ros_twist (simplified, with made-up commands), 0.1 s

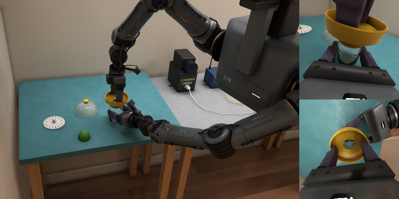R 348 -442 132, 0 1 -100, 25 97 1, 68. L 347 -439 57, 11 -97 -20, -99 -12 0, 65. Base. Camera 981 550 911, -53 -64 -55, -80 59 9

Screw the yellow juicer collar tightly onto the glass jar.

right_twist: {linear: {x: 0.003, y: -0.001, z: 0.004}, angular: {x: 0.00, y: 0.00, z: 1.05}}
right_gripper: {position: 0.065}
left_twist: {linear: {x: 0.000, y: 0.000, z: 0.000}, angular: {x: 0.00, y: 0.00, z: 0.00}}
left_gripper: {position: 0.055}
cmd_vel: {linear: {x: 0.000, y: 0.000}, angular: {z: 0.00}}
